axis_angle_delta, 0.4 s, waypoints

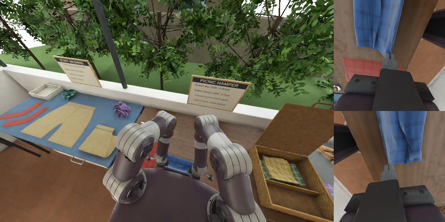R 242 -110 80, 0 0 -100, 100 -2 0, 2. L 250 117 79, 0 0 -100, -100 2 0, 2. Base. Head 15 48. Camera 18 21 962, 64 17 -74, 26 -97 0

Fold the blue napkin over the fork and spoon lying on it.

right position: 6.8 -0.1 0.9; rotation: -0.98 0.09 -0.17 0.2; gripper: 0.0
left position: 6.2 -0.2 1.0; rotation: 0.93 0.34 0.14 0.2; gripper: 0.5
base: 0.0 0.0 0.0
